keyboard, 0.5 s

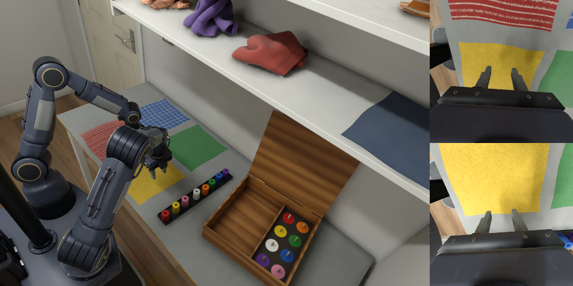R -147 953 749, 0 100 0, 73 0 69, 44. L -263 952 871, 0 100 0, 73 0 69, 44. Base. Camera 1835, 7 70 71, 99 -10 0

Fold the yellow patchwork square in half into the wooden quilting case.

R> a1 f29 L> f30 w1 l1
